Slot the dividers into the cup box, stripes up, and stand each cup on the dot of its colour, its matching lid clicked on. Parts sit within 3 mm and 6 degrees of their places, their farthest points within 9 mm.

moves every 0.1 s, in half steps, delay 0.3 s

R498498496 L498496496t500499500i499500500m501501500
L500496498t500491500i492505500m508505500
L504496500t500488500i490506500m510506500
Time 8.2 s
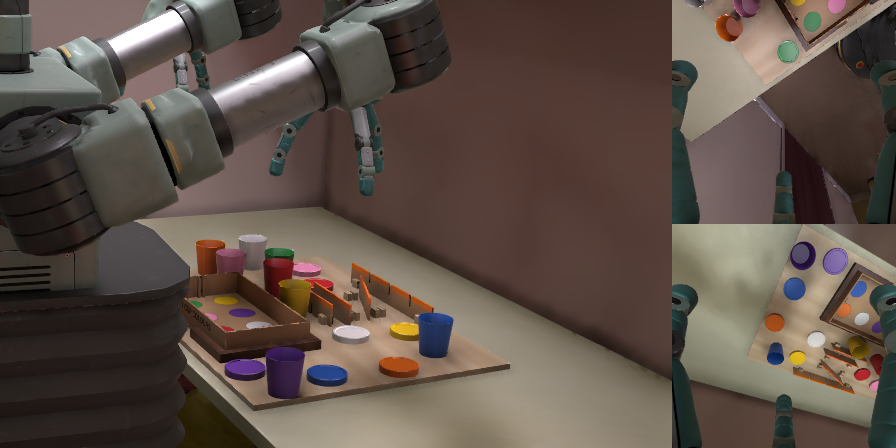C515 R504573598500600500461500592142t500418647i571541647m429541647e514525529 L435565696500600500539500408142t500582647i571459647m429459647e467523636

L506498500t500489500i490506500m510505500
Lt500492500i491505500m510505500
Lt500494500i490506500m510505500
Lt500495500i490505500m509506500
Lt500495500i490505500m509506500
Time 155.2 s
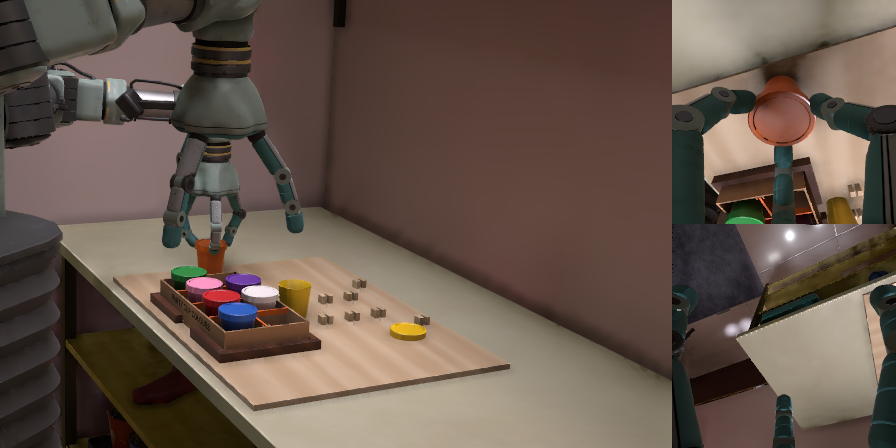C515 R471573529500600500543500590142t500418647i571541647m429541647e427525476 L451635724501600501574499567049t500531645i530484645m473484645e385571699

hold
L496508502
L496484500
L500442490
L507400472e496446504
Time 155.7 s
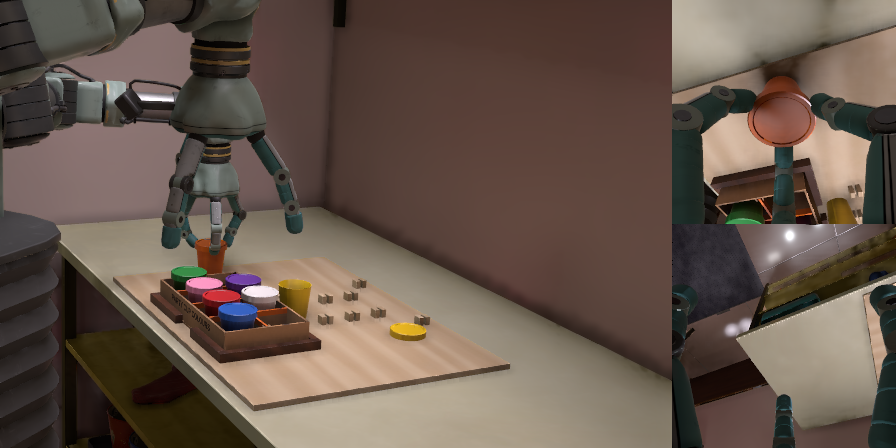C515 R471573529500600500543500590142t500418647i571541647m429541647e427525476 L451635724501600501574498568049t500532645i531484645m473484644e385571699

L522364433e508436506
L532358397e520444505
L545388368
L555426354
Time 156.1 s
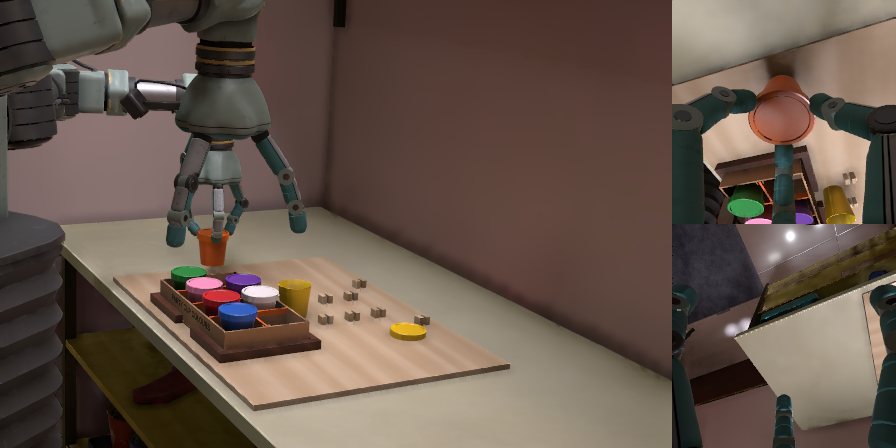C515 R472573530500600500543500590142t500418647i571541647m429541647e427525476 L453624722500600500574499568049t500531645i531484645m473484645e384565700

L559464350
Re502502504 L561486348e582512501
L559494348e592516499
L557496346e606518492
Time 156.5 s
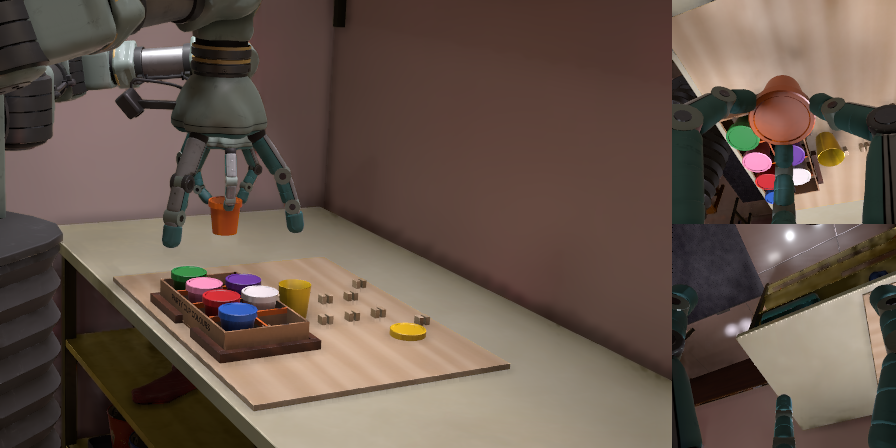C515 R471573529500600500543500590142t500418647i571541647m429541647e427525476 L461609700501600501574499567049t500531645i531484645m472484645e391559700

L557496344e618512486
L557496344e625508480
L559496346
L557502350498500500500
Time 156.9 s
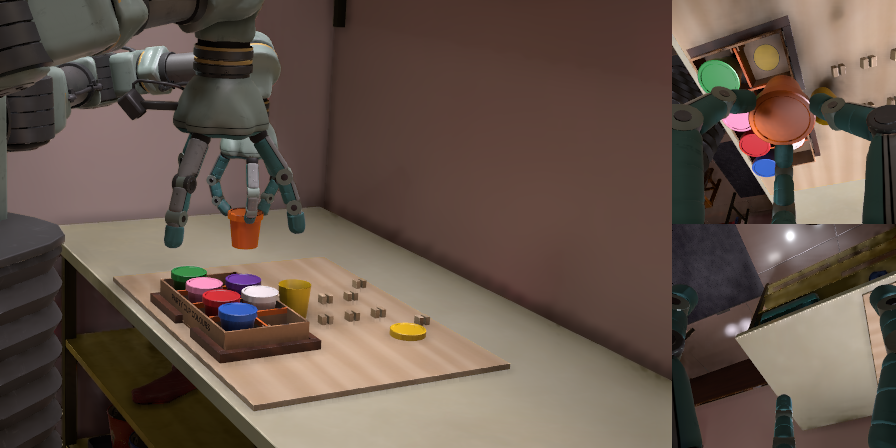C515 R471573529500600500543500590142t500418647i571541647m429541647e427525476 L471609676500600501574499568049t500531645i531484645m473484645e406562700

L551522366
L542548388
L525580425
L513600458
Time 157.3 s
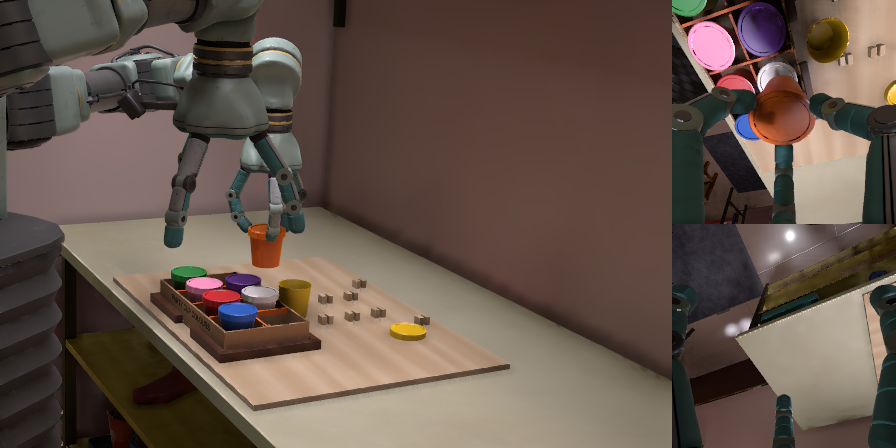C515 R472573529500600500543500590142t500418647i571541647m429541647e427525476 L481609652500600501574499567049t500531645i531484645m473484645e427561695

L501602482
L498590494
L498566498
L498544498
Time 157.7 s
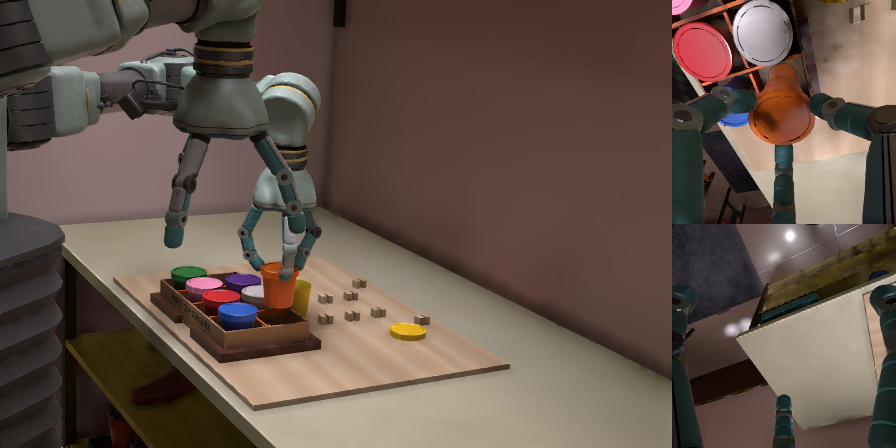C515 R471573529500600500543500590142t500418647i571541647m429541647e427525476 L485624642500600501574500567049t500531645i531484645m473484645e435561692

hold
hold
L496500500
hold
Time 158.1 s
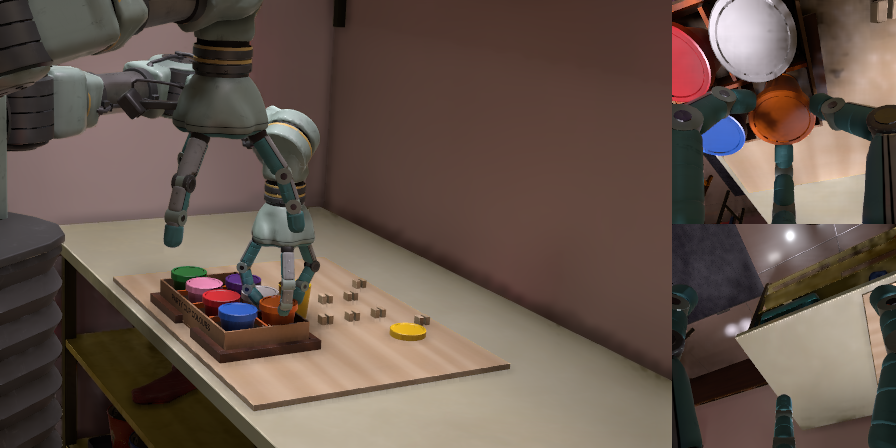C515 R471573529500600500543500590142t500418647i571541647m429541647e427525476 L485633642500600500574500568049t500531645i531484645m472484645e436562691

hold
L498498500t500481494i473515489m525514489
Lt500494498i490505497m509505497
L498496500t500501500i501500500m499500500
L498492500t500502500i501499500m498499500
L498476500t500503500i502499500m498499500
L504458502t500503500i503498500m498499500
L526452509500504500500m498499500
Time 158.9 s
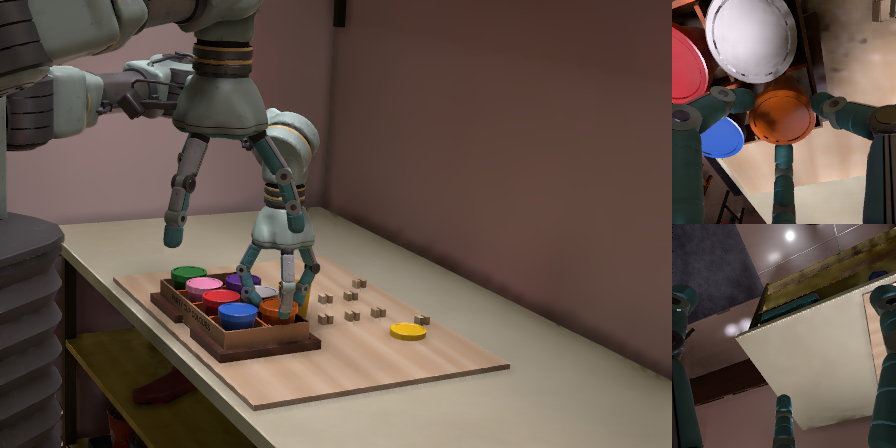C515 R471573529500600500543500590142t500418647i571541647m429541647e427525476 L485633642500600500574500567054t500534645i533483646m470483645e436562691

L557456518500508500500t500502500i501499500m497498500
L597472529500512500500t500503501i500499501m497498501
L629484539500516500500t500503501i500499501m497498501
L650494547500518500500i500499501
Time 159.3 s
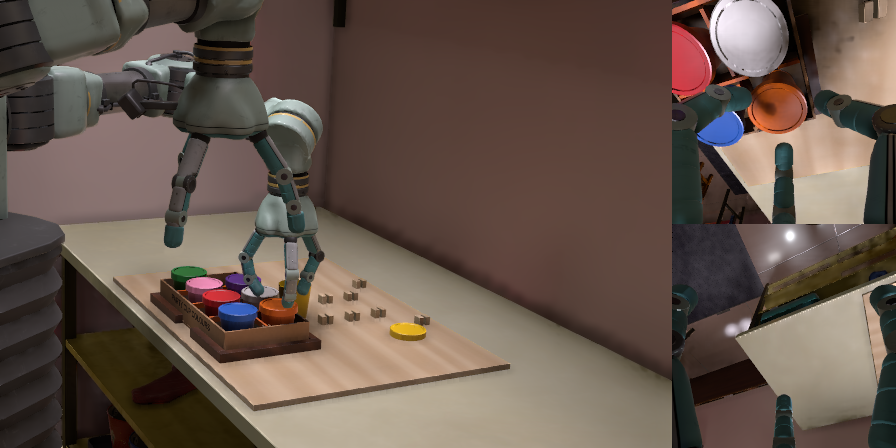C515 R471573529500600500543500590142t500418647i571541647m429541647e427525476 L487628642500600500574500567059t500537645i535482646m469482645e436561691

Re502500504 L658496549500520498500t500502500i500499500e596490433
L656498549502520498500t500501500
L648498547502518498500
L619510538502514498500m499500500
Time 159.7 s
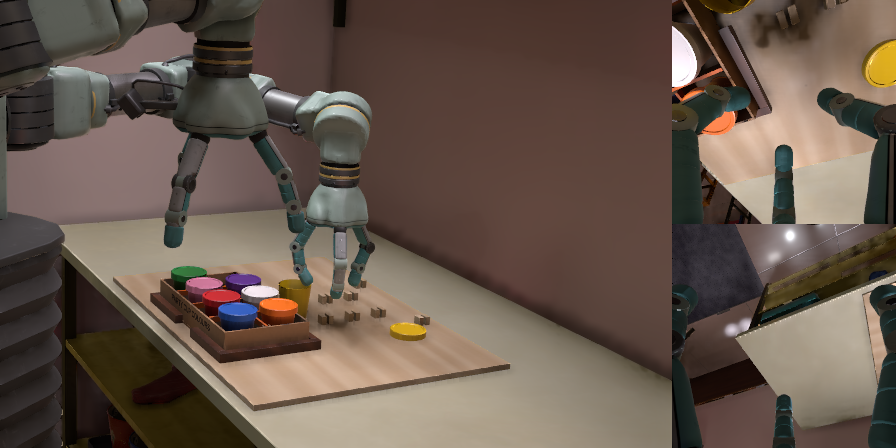C515 R472573529500600500543500590142t500418647i571541647m429541647e427525476 L507626649499600499580501560064t500540646i535480647m466480646e445561686

L585522527502510498500
L547522516
L520514507502504496500
hold
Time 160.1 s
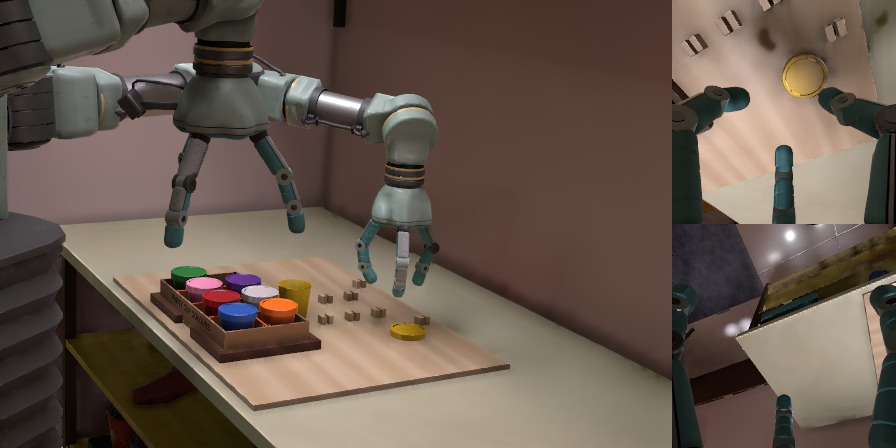C515 R472573529500600500543500590142t500418647i571541647m429541647e427525475 L532628656499600500585501552065t500541646i535480646m465480646e463560671

hold
hold
L496496500500500500500
hold
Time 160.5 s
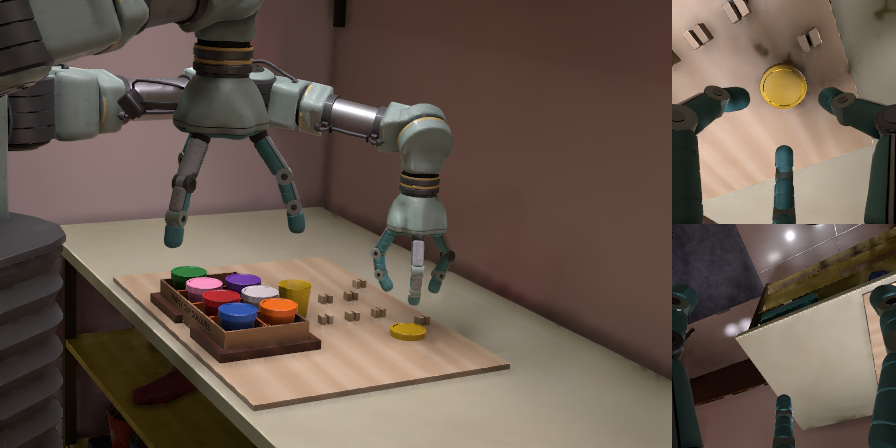C515 R471573529500600500543500590142t500418647i571541647m429541647e427525475 L535630658500600500586500550065t500541646i535480646m465480646e465560669

hold
hold
L496508498
L498524498
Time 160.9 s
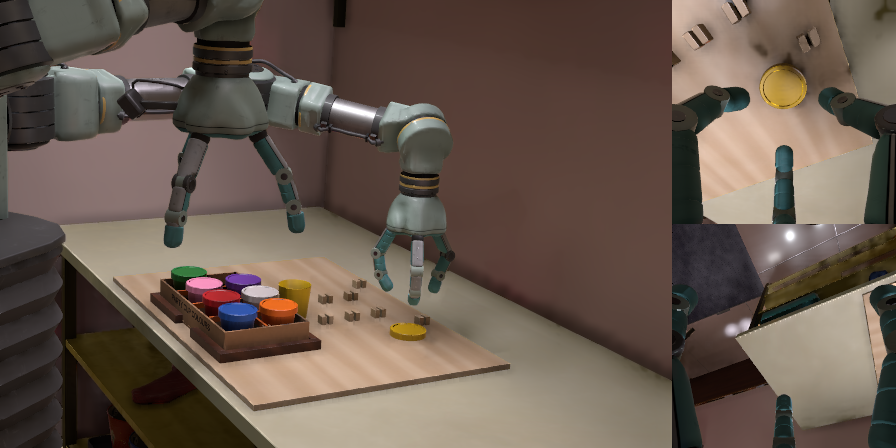C515 R471573529500600500543500590142t500418647i571541647m429541647e427525475 L535630658500600500586500550065t500541646i535480646m465480646e465560669

L498548498
L498564498
L498568500
L498560500
L498544500
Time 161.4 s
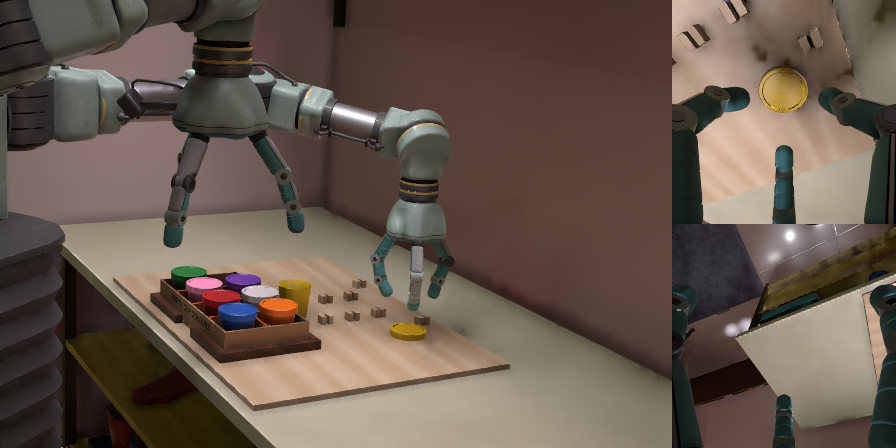C515 R471573529500600500543500590142t500418647i571541647m429541647e427525476 L535635658500600500586500550065t500541646i535480646m465480646e465563668

L496528500500500500500t500496500i497502500m503502500
L496512498t500489500i490505500m510505500
Lt500493499i491505498m509505498
L496498498t500484495i478512492m521512492
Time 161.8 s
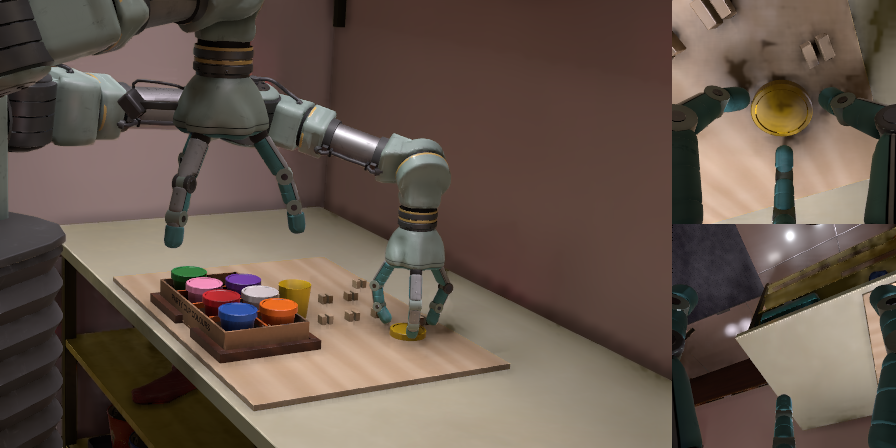C515 R471573529500600500543500590142t500418647i571541647m429541647e427525476 L535645658500600500586500550065t500540646i535480646m465480646e466567667

Lt500476490i468518484m531518484
Lt500473489i467519482m532518483
hold
Li468520483m531517484
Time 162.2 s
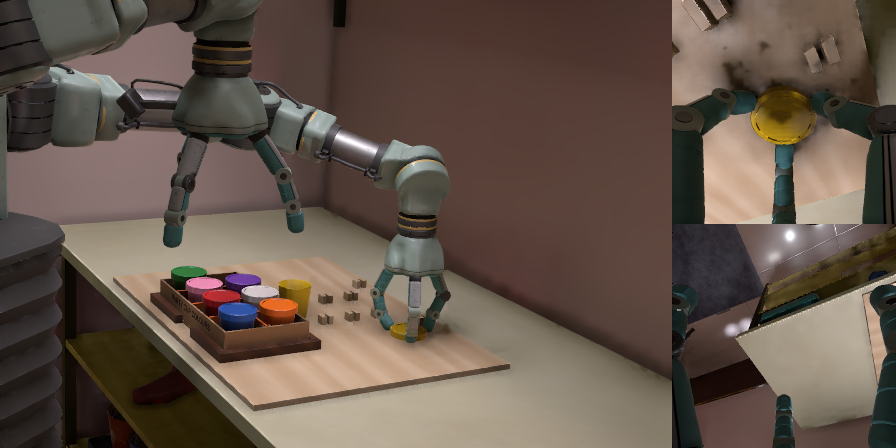C515 R471573529500600500543500590142t500418647i571541647m429541647e427525476 L535646658500600500586500550051t500533646i529483646m471484645e467567666

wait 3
L496496498
hold
hold
L484482503498500500500
L468462507496502500500
L441430518492506500500t500474489i469521483
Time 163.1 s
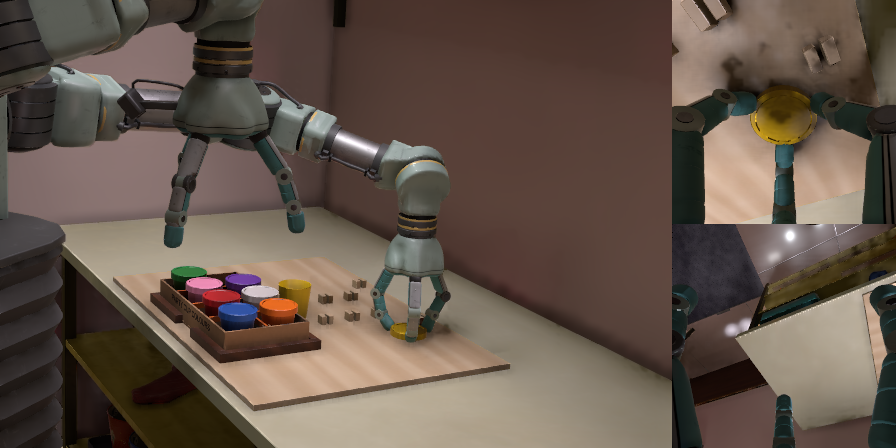C515 R471573529500600500543500590142t500418647i571541647m429541647e427525476 L535646658500600500586500550050t500533646i529483645m472484645e467567666

L413404529490512500500
L387400538486514500500
L371412543484516501500
L366442547482518501500
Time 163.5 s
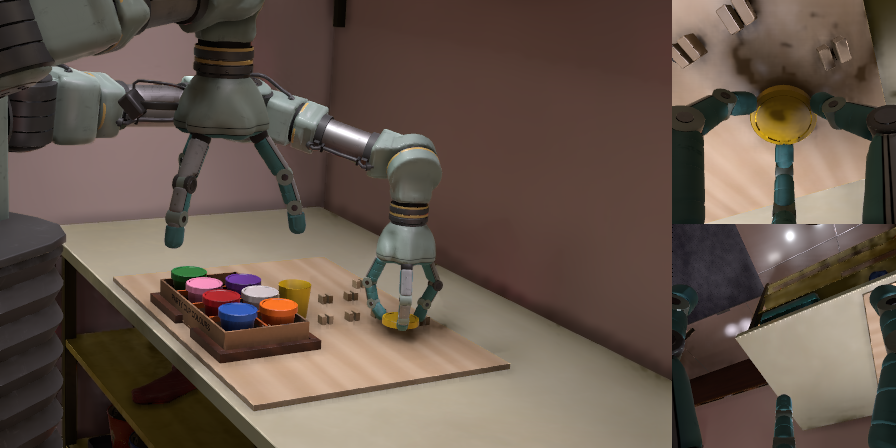C515 R472573529500600500543500590142t500418647i571541647m429541647e427525475 L528638660500600497588502548050t500533646i529484645m472484645e459563675

L366468547482518503500
L371488545482518503500
L383496540484516505500e397506544
L407506531488512502500e421510529
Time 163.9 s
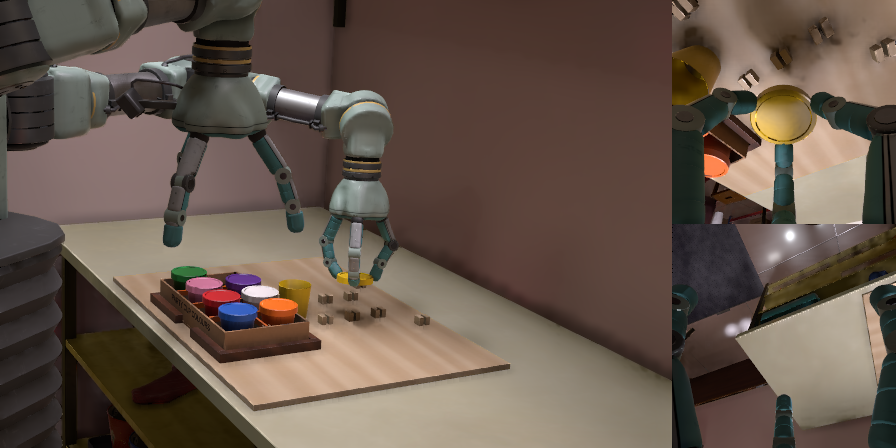C515 R471573529500600500543500590142t500418647i571541647m429541647e427525475 L508627667499599488592505539050t500533646i530484645m473484645e439561690

L435510520490510502500
L462510509
L482506505
Li468521482m529518484
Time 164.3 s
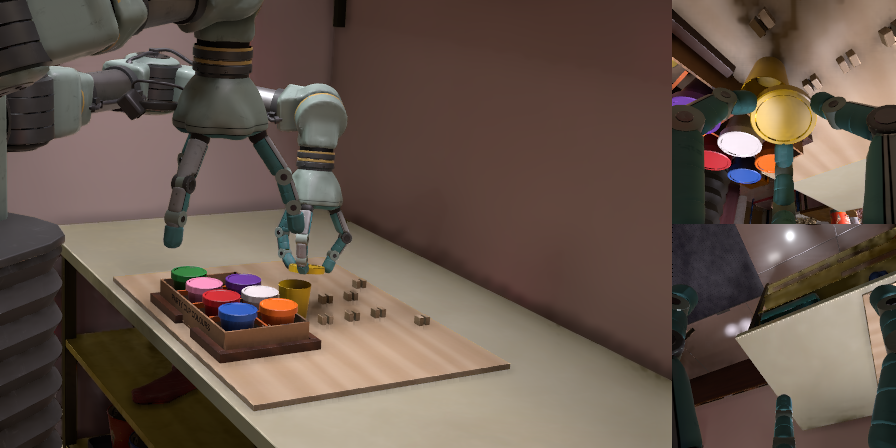C515 R471573529500600500543500590142t500418647i571541647m429541647e427525476 L491627672497598481594509532050t500533646i530484646m473484645e424562696

hold
hold
hold
L498504500
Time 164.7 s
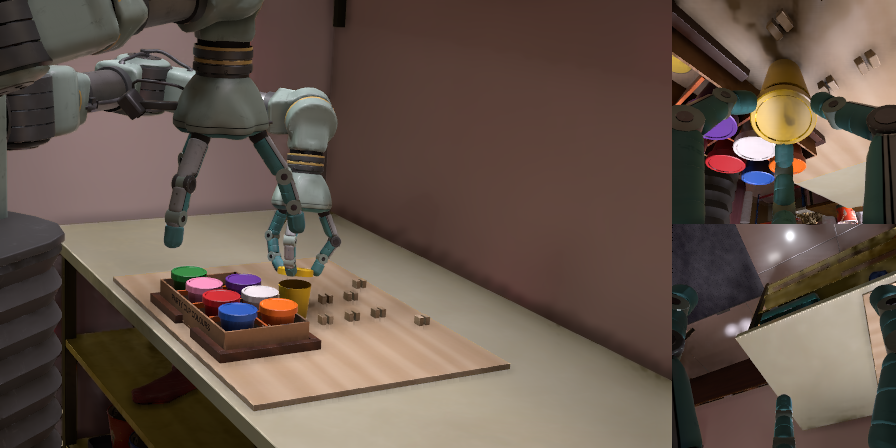C515 R472573529500600500543500590142t500418647i571541647m429541647e427525475 L490628673496598479595510530050t500533646i530484645m472484645e422562697

L500510500
L500514500
L500514498
L498510496502498500500
L496506492
L496502490
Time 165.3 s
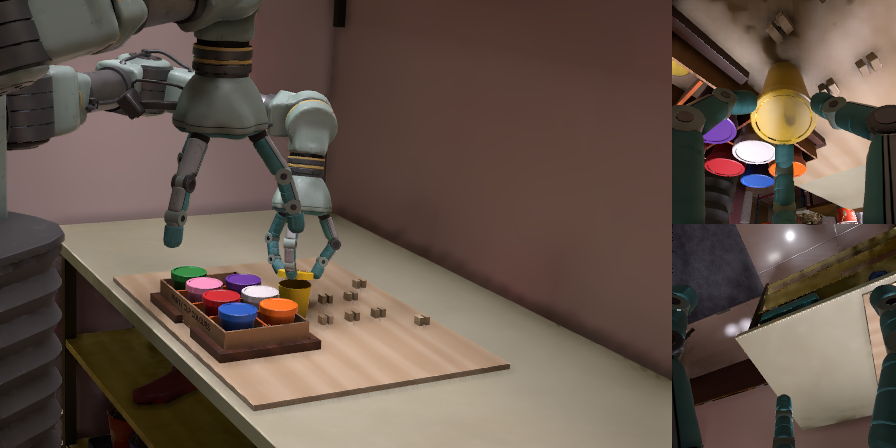C515 R471573529500600500543500590142t500418647i571541647m429541647e427525475 L490630673496598479595510530050t500533646i530484645m472485645e423562696

L496500492504500500500
L496500492512500498500
L496502494520500495500
L496502494526500493500
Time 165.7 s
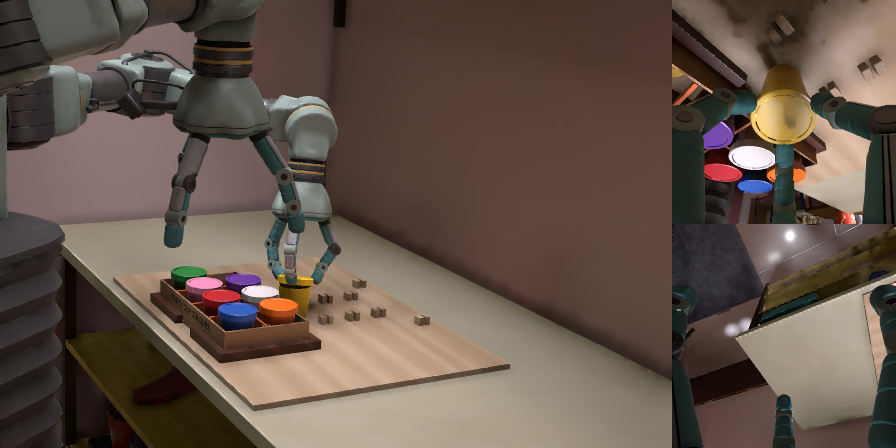C515 R471573529500600500543500590142t500418647i571541647m429541647e427525475 L490632672496598480595510531050t500533646i530484645m472485645e423562696

L496502494526500493500
L496500496524500495500
L498500498518500497500
hold
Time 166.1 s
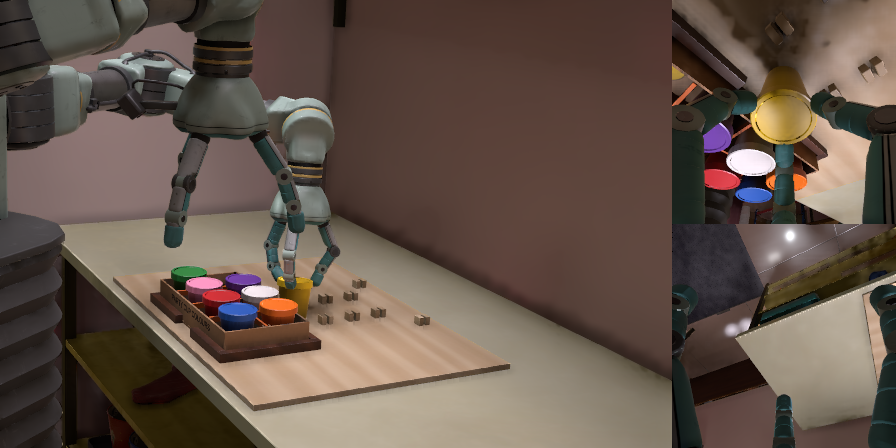C515 R471573529500600500543500590142t500418647i571541647m429541647e427525475 L490633672498600490595505532050t500533646i530484645m472485645e423562696

hold
hold
hold
L496506498
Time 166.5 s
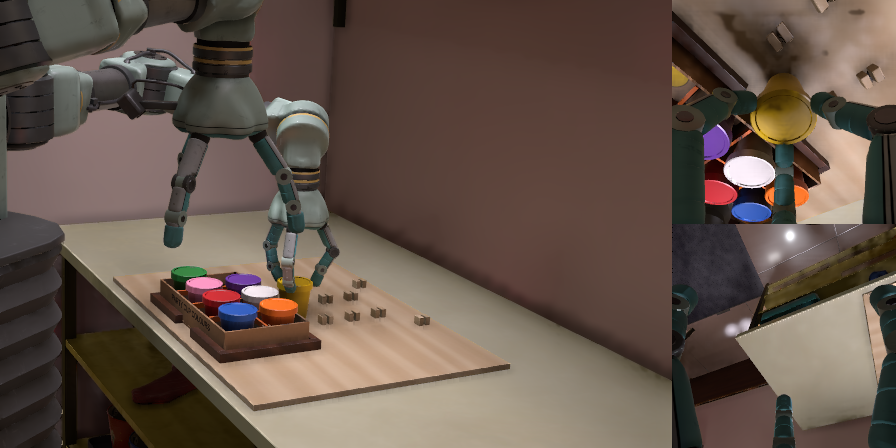C515 R471573529500600500543500590142t500418647i571541647m429541647e427525476 L490633672500600500595500532050t500533646i530484645m472485645e424561696

L496516498
L496524498
L496526500t500474488i469522482m529518485
L496528500
L496530500t500474490i467518483m531517484
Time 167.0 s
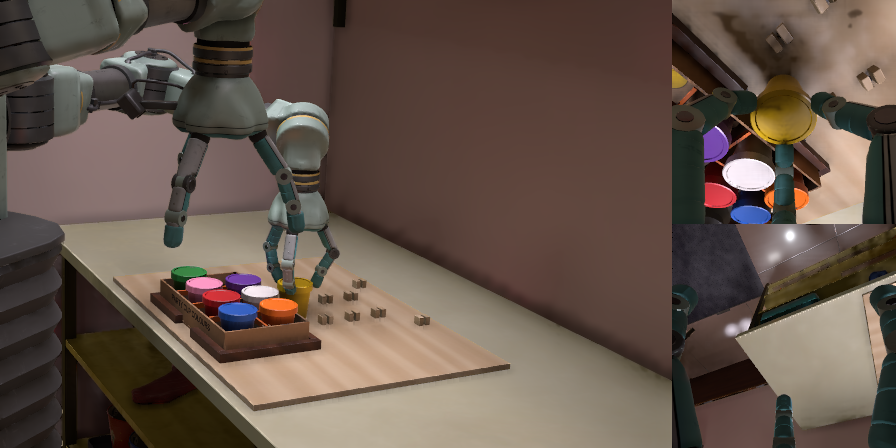C515 R471573529500600500543500590142t500418647i571541647m429541647e427525476 L490634672500600500595500532050t500533646i530484645m472485645e424561696

hold
hold
hold
L496508502
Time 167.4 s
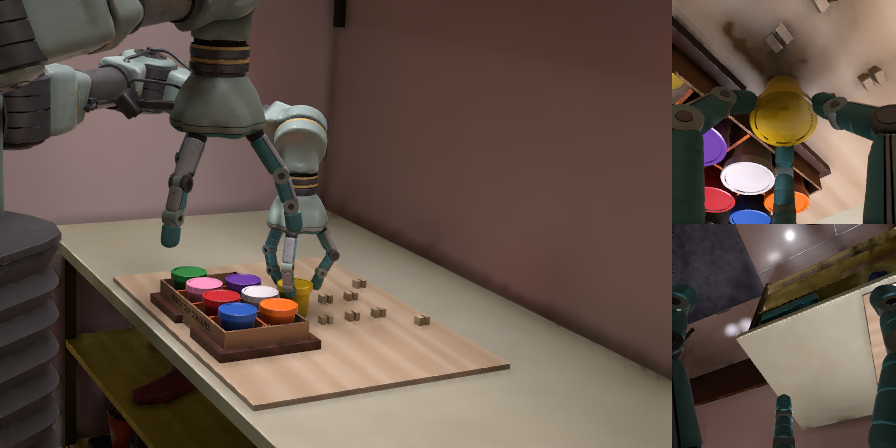C515 R471573529500600500543500590142t500418647i571541647m429541647e427525476 L490635671501600500595499532049t500533645i530484645m473485644e425561696

L496484502
L492442502
L484400507500502500500e478496507
L457364516500504500500e455494516
L425360527500506498500
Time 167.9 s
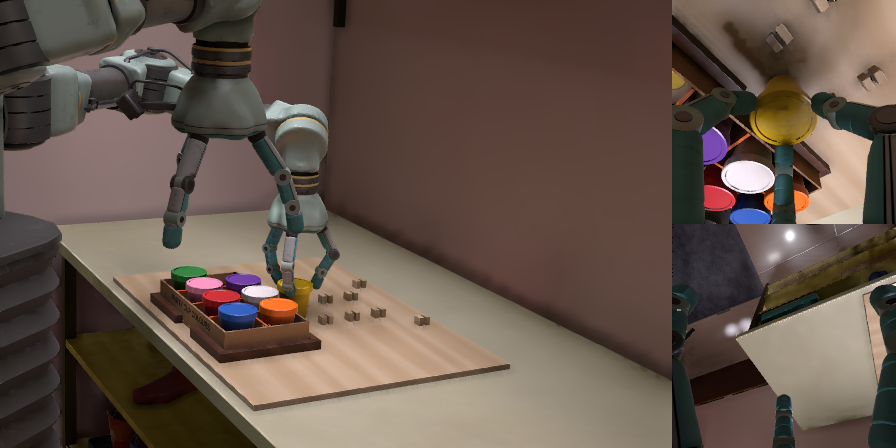C515 R471573529500600500543500590142t500418647i571541647m429541647e427525476 L490634672500600500595500532050t500533645i529483645m473484645e425561696

L391390542500508500500
L372430553500508500500
L374488554500508502500
L394536548500508500500e388512510
